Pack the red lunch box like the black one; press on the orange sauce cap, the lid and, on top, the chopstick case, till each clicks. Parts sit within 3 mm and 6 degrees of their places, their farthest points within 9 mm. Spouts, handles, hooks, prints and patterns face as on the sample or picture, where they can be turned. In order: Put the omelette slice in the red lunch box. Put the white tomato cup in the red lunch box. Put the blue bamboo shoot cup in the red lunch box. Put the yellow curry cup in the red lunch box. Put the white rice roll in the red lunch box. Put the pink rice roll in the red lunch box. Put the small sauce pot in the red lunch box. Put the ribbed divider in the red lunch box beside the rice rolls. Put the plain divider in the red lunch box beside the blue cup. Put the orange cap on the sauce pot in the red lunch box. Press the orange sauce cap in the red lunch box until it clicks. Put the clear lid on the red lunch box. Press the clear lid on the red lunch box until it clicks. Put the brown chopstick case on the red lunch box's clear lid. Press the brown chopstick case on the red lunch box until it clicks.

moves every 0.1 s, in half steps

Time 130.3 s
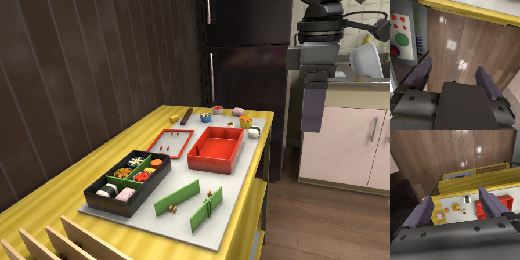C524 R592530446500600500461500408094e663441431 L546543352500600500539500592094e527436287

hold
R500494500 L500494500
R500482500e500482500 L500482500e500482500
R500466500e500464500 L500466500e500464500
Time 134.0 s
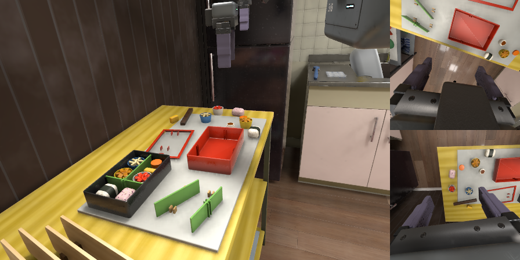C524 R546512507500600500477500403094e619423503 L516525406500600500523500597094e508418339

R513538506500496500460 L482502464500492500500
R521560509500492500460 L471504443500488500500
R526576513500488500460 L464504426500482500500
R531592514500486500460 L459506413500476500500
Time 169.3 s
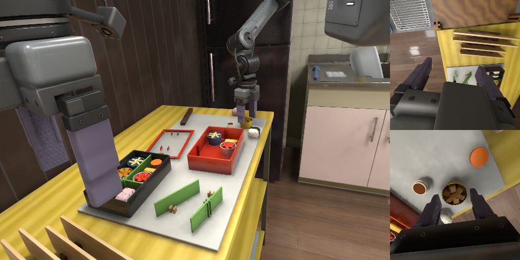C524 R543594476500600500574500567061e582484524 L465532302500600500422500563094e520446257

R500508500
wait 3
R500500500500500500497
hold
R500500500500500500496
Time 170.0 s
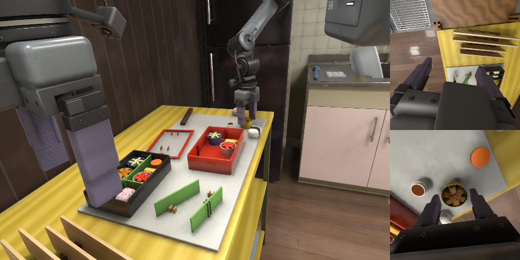C524 R543595476500600500574500567061e582485524 L465532302500600500422500563094e520446257

hold
hold
R500500500500500500497
hold
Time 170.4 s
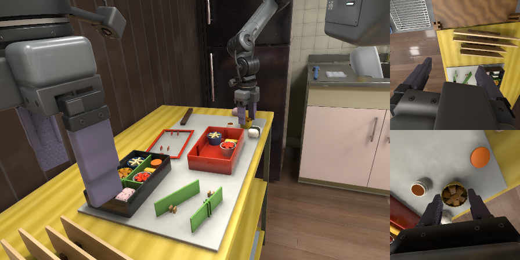C524 R543595476500600500574500567054e582485524 L465532302500600500422500563094e520446257

R500500500500500500497
hold
R500500500500500500497
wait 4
R500482500500500500496
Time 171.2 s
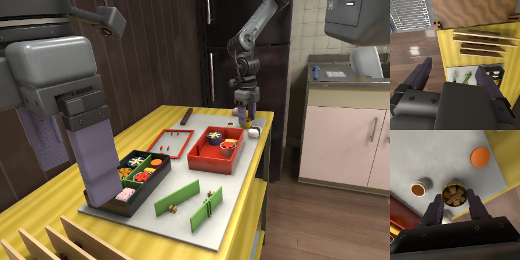C524 R543595476500600500574500567050e582485524 L465532302500600500422500563094e520446257

R500464500500500500509
R500448500
R499442498
R491448492
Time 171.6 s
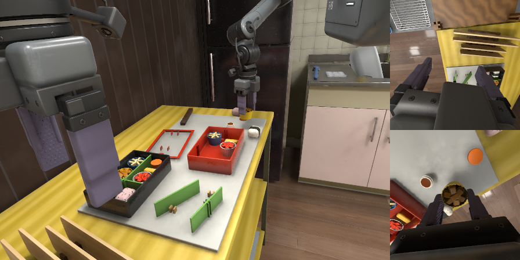C524 R543584476500600500575500567050e585481525 L465532302500600500422500563094e520446257

R481458479
R463470457500502500500e434486490
R449480440500504500500
R438492430500504500500
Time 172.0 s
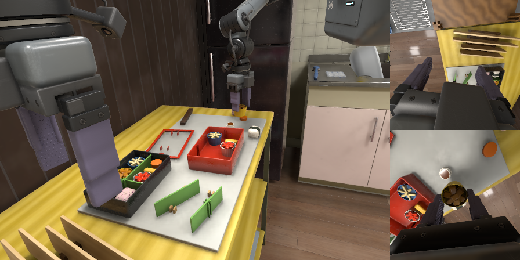C524 R534578465500600500576500565050e572479523 L465532302500600500422500563094e520446257

R436500426500504500500
R435504424500504500500
R435504424498506501500
R437504423498506501500e412504440
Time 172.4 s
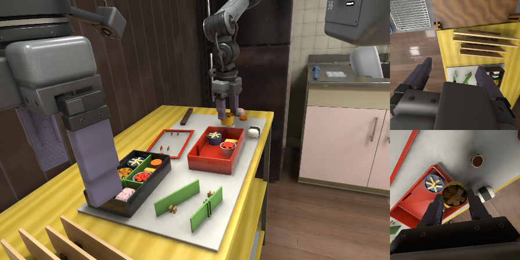C524 R521579451500600500578500563050e549481512 L465532302500600499422500563094e520446257

R436504426500504500500e416500435
R440504433500504500500
R449504440
R458502452500502500500
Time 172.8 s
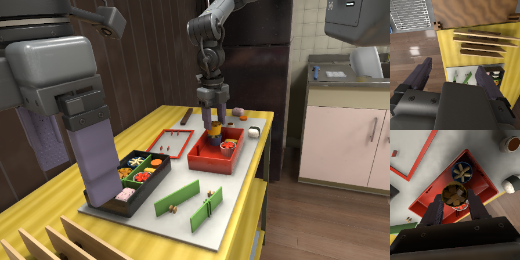C524 R507580434500600500580500560050e533482498 L465532302500600500422500563094e520446257

R469502463500502500500
R482500478
R490500490
hold
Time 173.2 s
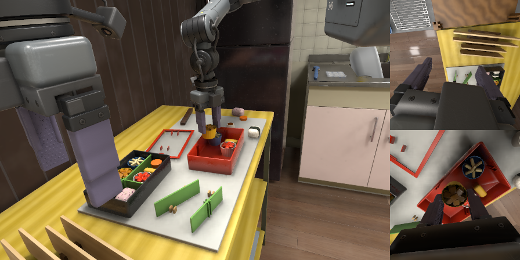C524 R503580430500600500580500560050e529483492 L465532302500600500422500563094e520447257

hold
hold
R502514499
R502530496
R503546498
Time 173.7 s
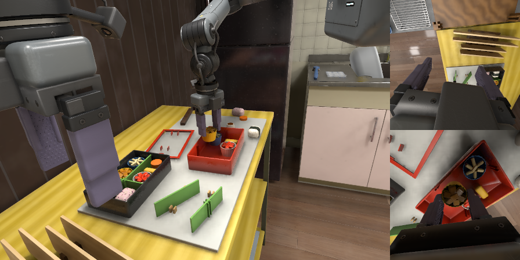C524 R504583430500600500580500560050e529485492 L465532302500600500422500563094e520447257

R502554499
R500546500
R500532500
R499516503
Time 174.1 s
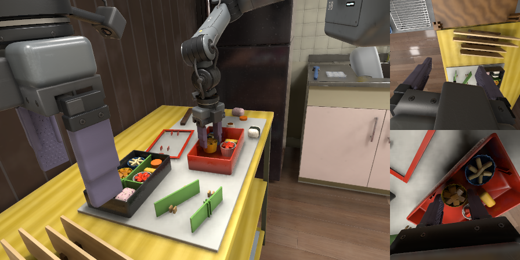C524 R504593429500600500580500560050e529491490 L465532302500600500422500563094e520447257

R498508504
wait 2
R500500500
hold
R500500500500502500510
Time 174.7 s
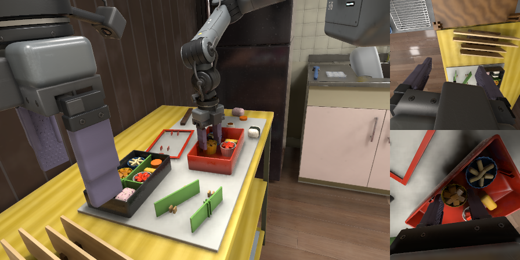C524 R503594430500600500580500560050e529491490 L465532302500600500422500563094e520447257

R500500500500502500503
hold
hold
hold
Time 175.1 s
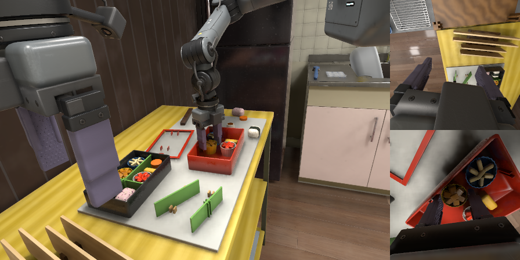C524 R503594430500600500581500559053e529492490 L465532302500600500422500563094e520447257

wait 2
R500488500
R500476500e498478504
R500466500
R503462501
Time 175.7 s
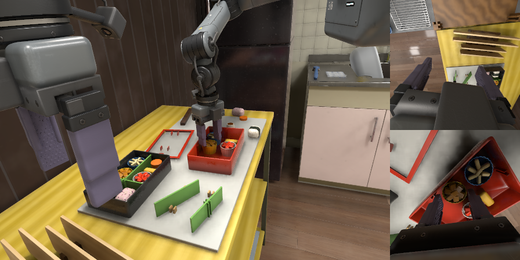C524 R503590430500600500581500559053e528488491 L465532302500600500422500563094e520447257

R511462507500504500500
R525466515500512500500
R548476530500528500500
R568488541500546500500
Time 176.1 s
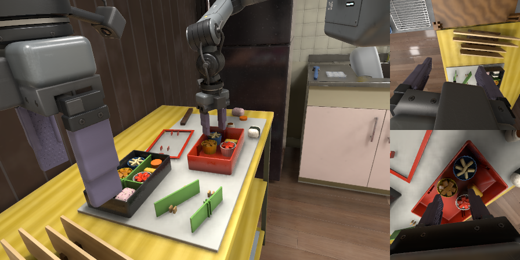C524 R509583433500600500587500550053e533485497 L464532302500600500422500563094e520447257

R581500548500562500500
R581506548500570500500
R581508548499572498500e567506551
R581510548501572497500
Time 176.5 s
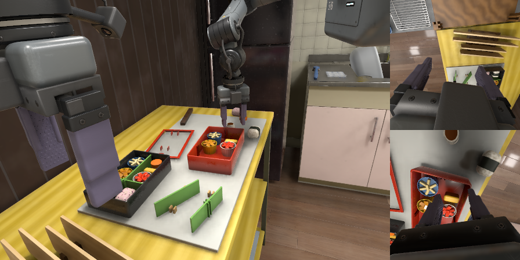C524 R527583444500600500600500502053e547487509 L465532302500600500422500563094e520447257

R576508546502566499500
R570508540500554500500
R556506532500538500500
R539504524500526500500
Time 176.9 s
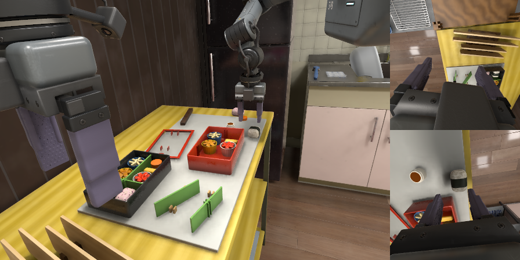C524 R542585453500600500592500461053e562488518 L465532302500600500422500563094e520446257

R521502513500514500500
R511502507500506500500
hold
hold
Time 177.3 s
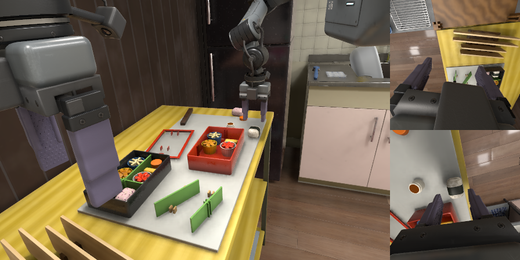C524 R545585455500600500589500455053e567488520 L465532302500600500422500563094e520446257

R500500500
hold
R500502500500500500497
R500518500500500500496
R500534500500502500500
R502544499
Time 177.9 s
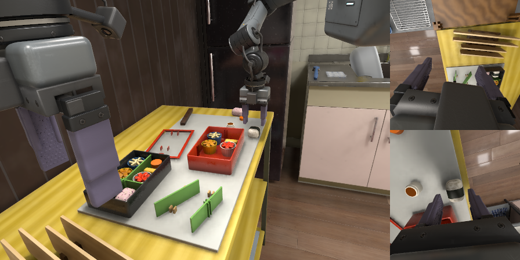C524 R545590455500600500589500454052e567490519 L465532302500600500422500563094e520446257

R500546500
R500534500500500500500e493510495
R500520500e490502494
R497508499e497502499
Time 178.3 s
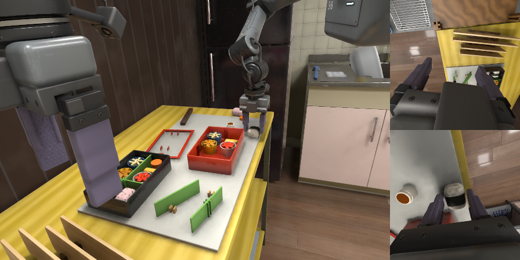C524 R545597455500600500589500454049e565493518 L465532302500600500422500563094e520446257

hold
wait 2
R500500500500500500486
hold
hold
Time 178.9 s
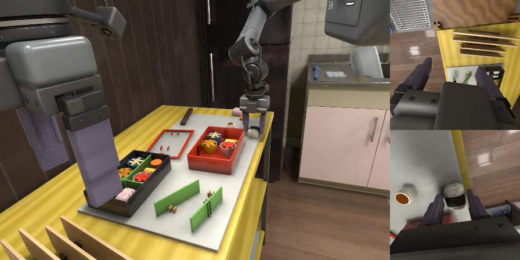C524 R545597455500600500589500454049e565493518 L465532302500600500422500563094e520446257

hold
hold
hold
hold
hold
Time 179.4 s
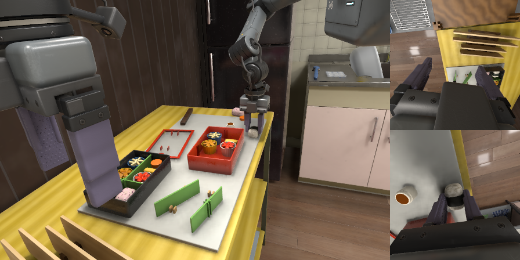C524 R545597455500600500589500454035e565493518 L465532302500600500422500563094e520446257

R500482500
R500464500
R498450501
R497444499
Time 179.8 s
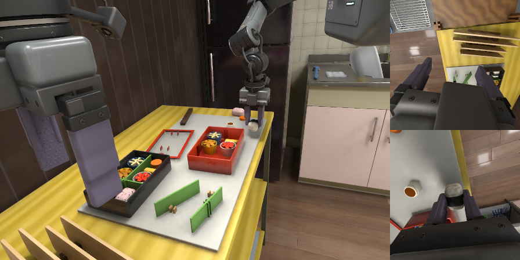C524 R545588455500600500589500454035e566490519 L465532302500600500422500563094e520446257

R491448492
R477456481
R456470461500498500500e429480470
R435482443500496500500e398476448
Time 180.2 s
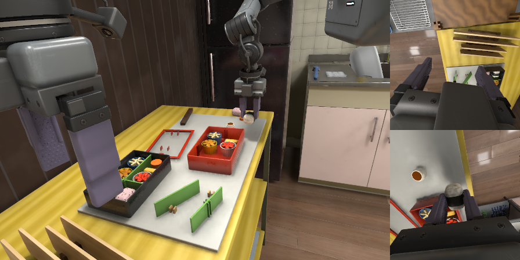C524 R538580449500600500589500455035e558485516 L465532302500600500422500563094e520446257

R422494434500494500500e395480439
R421500432499492498500
R423504431499492498500e416492426
R421504432500494500500e419478420
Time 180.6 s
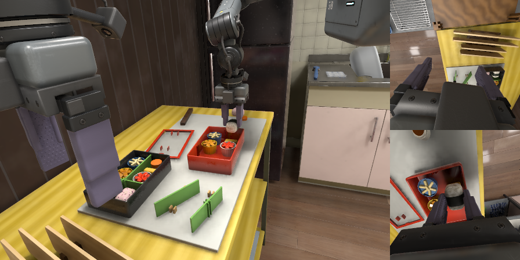C524 R521580434501600500592499460035e537482501 L465532302500600500422500563094e520446257

R420504433501494502500
R421504432500494500500
R429506437500494500500
R436504445498494501500
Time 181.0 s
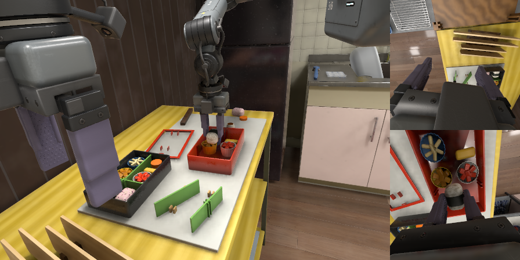C524 R506581421501600501593500463035e524482485 L465532302500600500422500563094e520446257

R449502456
R462502467
R477502481
R488502491
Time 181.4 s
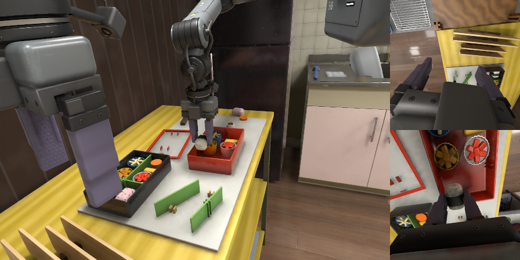C524 R497582413500600500594500465035e519483476 L465532302500600500422500563094e520446257

R496500498
R500500500500498500500
hold
hold
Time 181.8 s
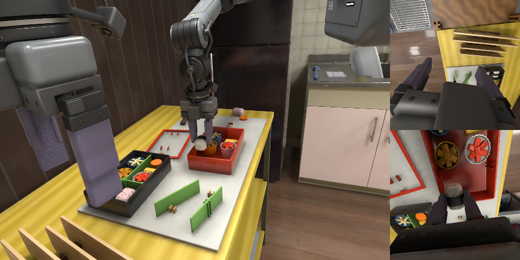C524 R497582413501600500594500466035e519483476 L465532302500600500422500563094e520447257

R498514501e499500498
R498532501
R500546500
R500554500
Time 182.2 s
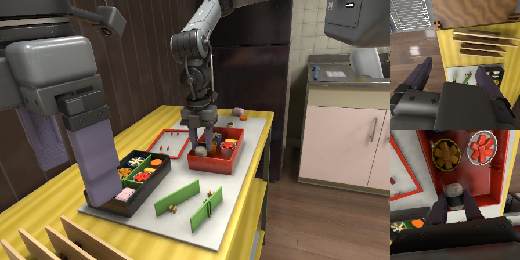C524 R497590413501600500594499466035e519486475 L465532302500600500422500563094e520447257

R500546500
R500530500
R500518500
R500510500
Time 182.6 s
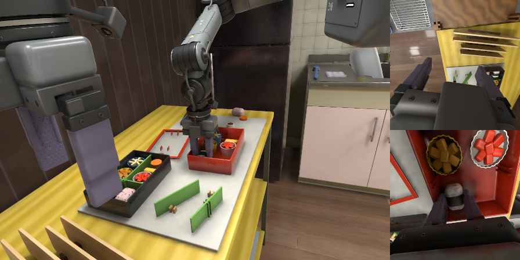C524 R497596413501600500594499466035e519490473 L465532302500600500422500563094e520447257

hold
hold
R500502500500502500506
hold
R500500500
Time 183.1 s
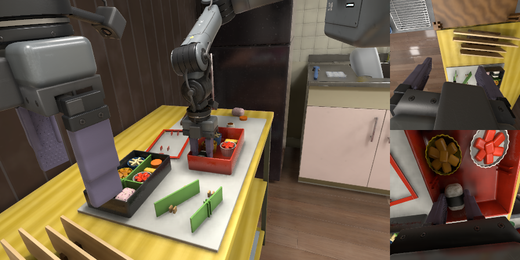C524 R497596413501600500594500465041e519491473 L465532302500600500422500563094e520447257

hold
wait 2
R500486500
R500470500
R498458501
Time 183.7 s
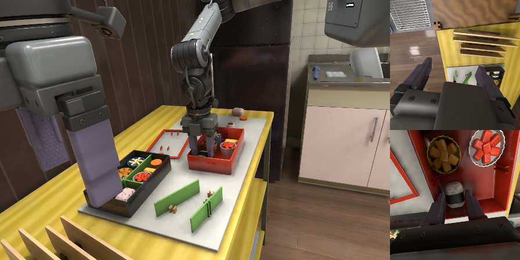C524 R497594413500600500594500465041e519489474 L465532302500600500422500563094e520447257

R501454502e500468507
R505456513500496500500e505464520
R514464531500492500500
R527476558500486500500
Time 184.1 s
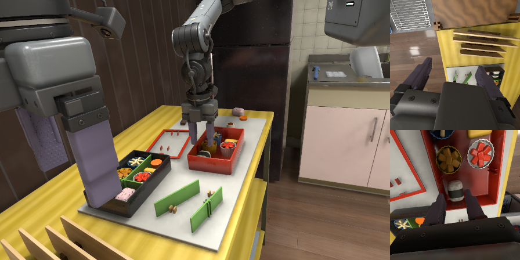C524 R498584417500600500595500468041e520482479 L465532302500600500422500563094e520447257

R534484578500478500500
R538496593500470500500
R542502596500466500500e558480580
R542504596500464500500e562480570
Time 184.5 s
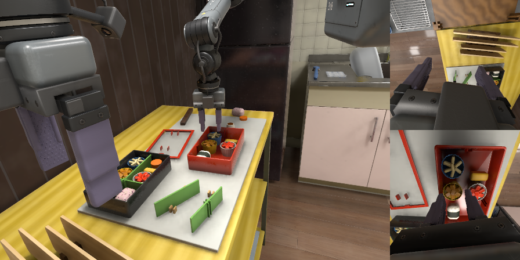C524 R506582436500600500599500488041e531478496 L465532302500600500422500563094e520447257

R541504594500460500500
R539506595500458500500
R542508596502458499500
R541504594502458499500
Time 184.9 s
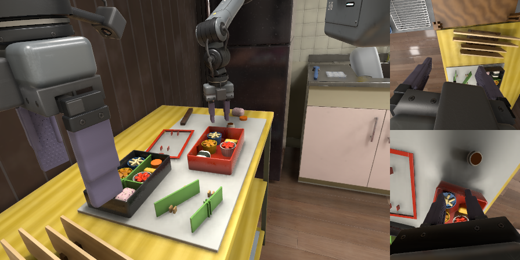C524 R515583457500600500598500519041e548476511 L465532302500600500422500563094e520447257

R541504594500456500500
R543506598500456500500e601506550 Le500498500
R542504596500456500500e604508539
R541504594500456500500e604512532
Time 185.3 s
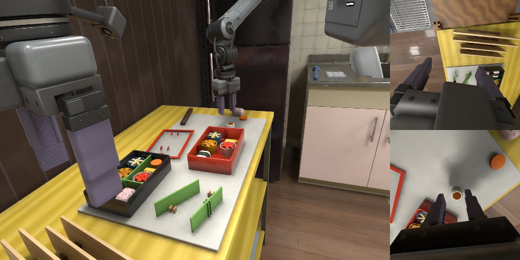C524 R523584475500600500589500546041e570476522 L465532302500600500422500563094e520446257

R540506597500458500500
R543506598502462499500
R539504595500464500500
R537504587500468500500
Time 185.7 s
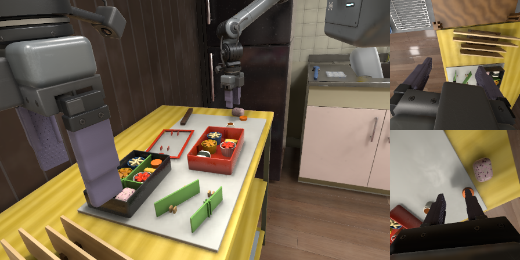C524 R533585499500600499568500573041e590478526 L465532302500600500422500563094e520447257

R534504578500474500500
R526504564501480502500
R518502547503486501500
R512500528502492499500
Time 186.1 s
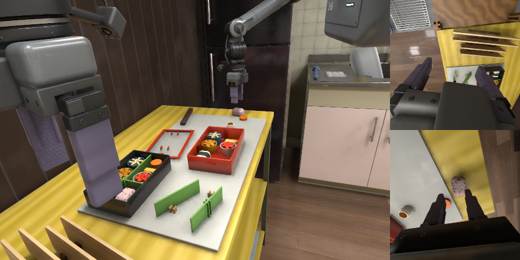C524 R539586513500600500556500583041e601478526 L465532302500600500422500563094e520447257

R505500513
hold
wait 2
R500500500
R500502500500500500508
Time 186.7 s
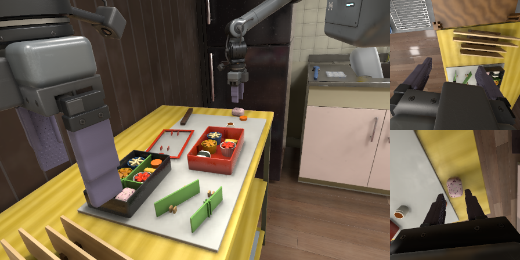C524 R540586515500600500555500584041e602479526 L465532302500600500422500563094e520447257

R500510500
R500518500
R502532499
R502544499
